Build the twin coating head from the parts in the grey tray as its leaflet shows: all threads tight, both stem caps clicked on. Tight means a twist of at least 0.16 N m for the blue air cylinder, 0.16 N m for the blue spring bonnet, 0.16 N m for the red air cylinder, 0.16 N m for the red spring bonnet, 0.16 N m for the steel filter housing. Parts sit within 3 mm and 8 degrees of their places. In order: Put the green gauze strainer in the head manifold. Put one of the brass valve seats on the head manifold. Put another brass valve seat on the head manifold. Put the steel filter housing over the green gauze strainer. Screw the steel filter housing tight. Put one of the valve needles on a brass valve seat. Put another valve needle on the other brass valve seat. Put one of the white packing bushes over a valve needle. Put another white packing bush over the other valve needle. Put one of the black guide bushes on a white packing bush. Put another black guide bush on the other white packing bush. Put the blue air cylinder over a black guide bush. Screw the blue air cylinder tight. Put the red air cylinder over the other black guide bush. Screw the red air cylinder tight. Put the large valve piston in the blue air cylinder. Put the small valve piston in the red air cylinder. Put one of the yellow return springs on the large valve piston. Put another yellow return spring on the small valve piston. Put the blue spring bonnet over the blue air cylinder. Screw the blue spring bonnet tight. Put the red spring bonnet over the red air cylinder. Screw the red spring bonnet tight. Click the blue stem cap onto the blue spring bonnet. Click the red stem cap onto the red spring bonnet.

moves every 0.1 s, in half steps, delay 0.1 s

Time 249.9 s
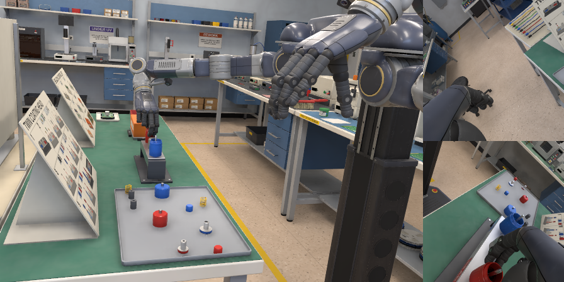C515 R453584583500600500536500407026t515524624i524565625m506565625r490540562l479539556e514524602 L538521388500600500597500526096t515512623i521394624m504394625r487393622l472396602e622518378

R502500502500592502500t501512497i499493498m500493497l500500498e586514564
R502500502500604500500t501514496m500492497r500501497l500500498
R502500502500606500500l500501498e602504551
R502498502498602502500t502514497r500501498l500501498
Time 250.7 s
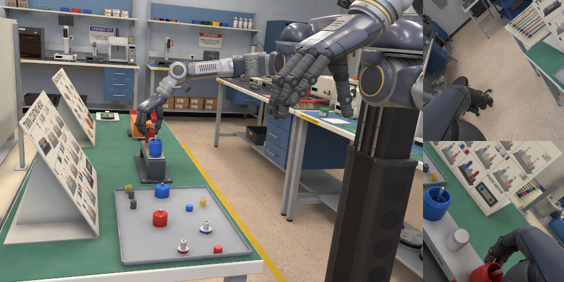C515 R453584583500600501417500445026t515525624i524565625m507565625r490541557l478541551e546520621 L538521388500600500597500526096t515512623i521394624m504394625r487393622l472396602e622518378

R504500501500558500500t502513497m499492497r499501499
R504500499500556500500e489456496
R504500499500558500500e485484494
R504500499500560500500r500501500
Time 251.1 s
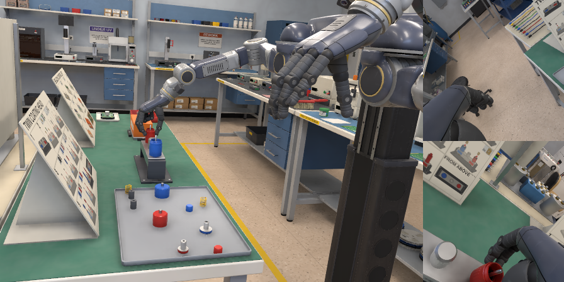C515 R453584583500600500401500485025t514525624i524565625m506565625r490542556l478542551e546508621 L537521388500600500597500526096t515512623i521394624m504394625r487393622l472396602e622518378

R504500499500562500500
R504500499502574500500
R504500499502590500500
R504500499500600500500e421526467
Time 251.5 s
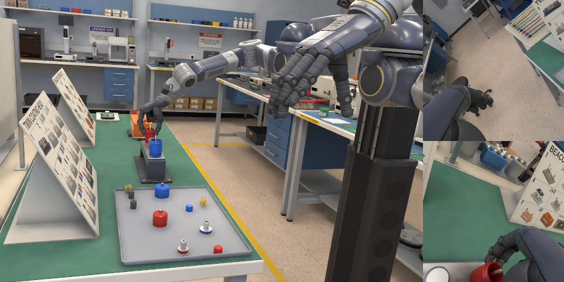C515 R453584583500600500407500537025t515525624i524565625m506565625r490543556l478542551e541510620 L538521388500600500597500526096t515512623i521394624m504394625r487393622l472396602e622518378

R502500500500604500500
R502500500502606500500e410524446
R504498499502608500500
R504498497502608498500e422530436
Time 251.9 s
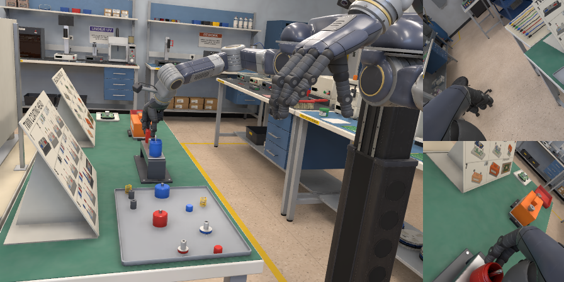C515 R453584583499600500459500591025t515525624i524565625m506565625r490543556l478542551e525515611 L538521388500600500597500526096t515512623i521394624m504394625r487393622l472396602e622518378

R504500497502606498500e430520435
R504500497502588498500e444496443
R504500497500566498500t501512498i499495499e460482458
R502498498500540500500t501505499i499498500m500497499
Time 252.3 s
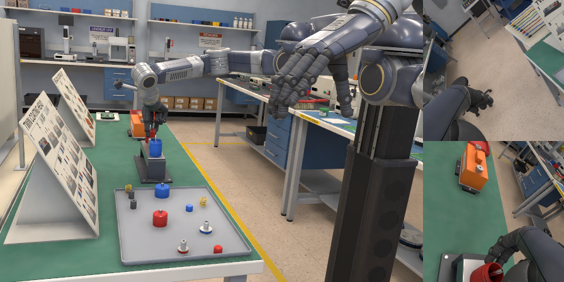C515 R453584583500600500528500596025t514525624i524565625m506565625r490543556l478542551e511518599 L537521388500600500597500526096t515512623i521394624m504394625r487393622l472396602e622518378

R502498498500518500500t500499500i500501500m500501500
Rt500498500i500501500m500502500
R502500500500498498500t500497500i500502500m500502500
R504500499500496498500t500496500i500504500m500503500
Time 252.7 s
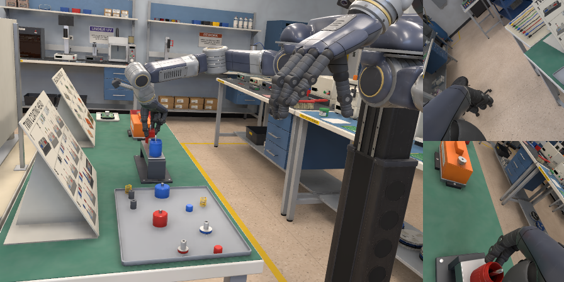C515 R453584583500600501540500591029t514523624i524567626m506568625r490543556l478542551e508517596 L538521388500600500597500526096t515512623i521394624m504394625r487393622l472396602e622518378

R504498499500494500500t501496500i500507500m500506500r500498503l500498503e498492498
R502498500500478500500r500497504e505486507
R502498502500458500500t501499500r500498507l501498506
R502500502498432500500l501500504
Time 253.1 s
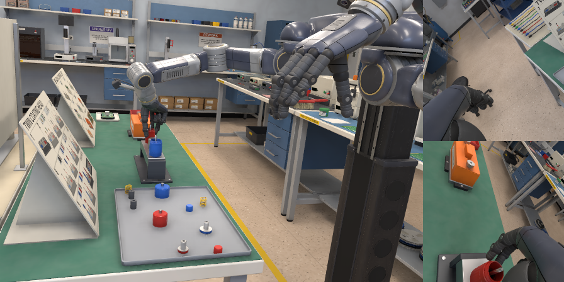C515 R453584583500600501528499596040t515519624i524574626m506573625r490541559l478540553e508515597 L538521388500600500597500526096t515512623i521394624m504394625r487393622l472396602e622518378

R502498502498410500500i499500500r500500504l501500502e544468545
R502498502500398500500r500500502l500500502
R502498502500396500500r500500502e571470557
R502498502498396500500l500500502e578472554
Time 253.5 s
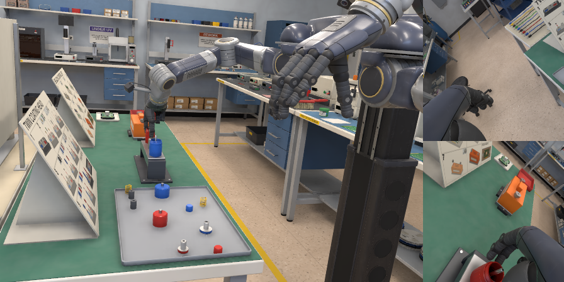C515 R453584583500600501461500592040t515519624i523574626m506574625r490540564l478540557e518510606 L538521388500600500597500526096t515512623i521394624m504394625r487393622l472396602e622518378

R502500500498396500500r500500501e581474547
R502500500498398500500
R502498500498402502500l501499501e570472529
R502498502498416502500e545460513
